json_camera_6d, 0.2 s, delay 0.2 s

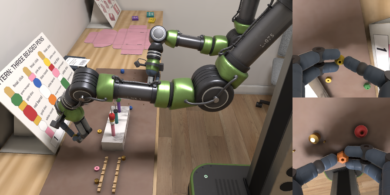R 28 -37 1203, 0 83 56, 28 -53 80, 10, tips 0 -14 130, 12 14 131, -12 13 131. L -234 131 877, -2 82 58, -90 -27 35, 5, tips 0 12 129, 12 -10 130, -12 -10 130. Base. Camera 666, 0 -82 -57
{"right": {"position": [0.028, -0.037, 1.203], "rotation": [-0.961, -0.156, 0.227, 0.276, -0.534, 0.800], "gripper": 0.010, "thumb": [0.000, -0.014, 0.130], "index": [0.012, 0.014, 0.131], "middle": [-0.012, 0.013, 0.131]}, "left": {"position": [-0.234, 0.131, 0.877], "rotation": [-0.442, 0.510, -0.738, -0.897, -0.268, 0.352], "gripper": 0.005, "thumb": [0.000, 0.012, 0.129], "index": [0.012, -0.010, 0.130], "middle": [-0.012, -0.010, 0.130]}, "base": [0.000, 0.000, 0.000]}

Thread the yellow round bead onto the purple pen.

{"right": {"position": [0.028, -0.037, 1.203], "rotation": [-0.961, -0.157, 0.227, 0.276, -0.534, 0.800], "gripper": 0.008, "thumb": [0.000, -0.015, 0.130], "index": [0.012, 0.014, 0.130], "middle": [-0.012, 0.006, 0.130]}, "left": {"position": [-0.183, 0.013, 0.873], "rotation": [-0.593, 0.468, -0.655, -0.805, -0.354, 0.476], "gripper": 0.000, "thumb": [0.000, 0.008, 0.128], "index": [0.012, -0.008, 0.129], "middle": [-0.012, -0.008, 0.129]}, "base": [0.000, 0.000, 0.000]}
